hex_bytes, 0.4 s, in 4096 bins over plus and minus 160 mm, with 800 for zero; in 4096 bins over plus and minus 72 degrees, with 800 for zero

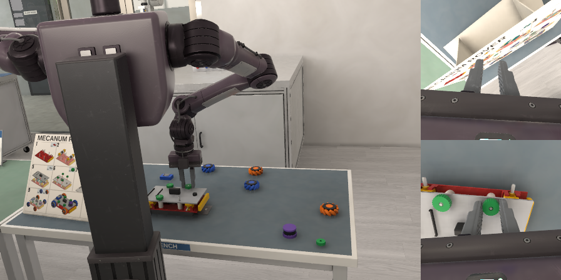R -133 604 1317, 0 100 1, 99 0 -12, 24. L -513 350 1393, 0 100 0, 49 0 -87, 22. Base. Camera 1482, -3 32 95, 100 9 0

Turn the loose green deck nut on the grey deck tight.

8077FD8027F880BD36FFF800800800800800800CCD800800800
